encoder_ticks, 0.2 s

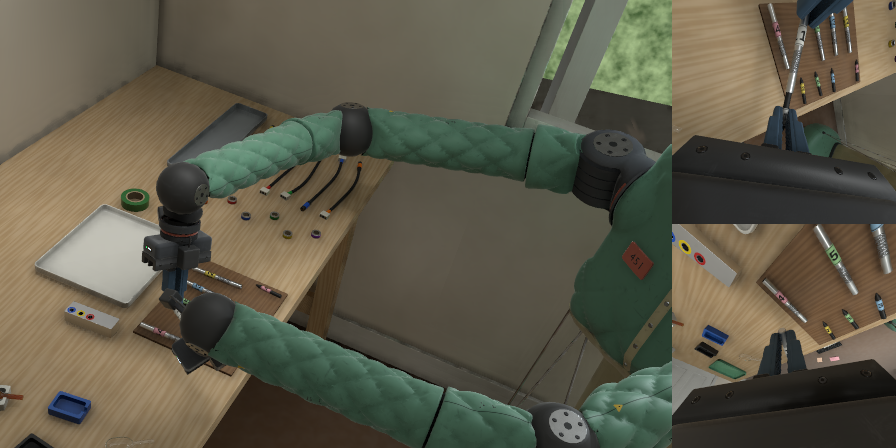R joints 75 47 -68 78 89 -84 107, 947 -352 886, 12 29 -95, -97 -17 -17, 9. L joints 85 3 -85 52 112 -79 150, 928 -221 878, -23 -46 -86, -93 -16 34, 7. Torso joints 567. Camera 1312 568 1852, -47 -65 -60, -87 46 19
2906,2579,1270,2935,3058,1095,3267,9,3012,2079,1079,2642,3318,1152,3758,7,567

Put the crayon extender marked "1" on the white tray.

2906,2579,1270,2935,3059,1095,3267,0,3013,2076,1080,2637,3318,1150,3758,0,567
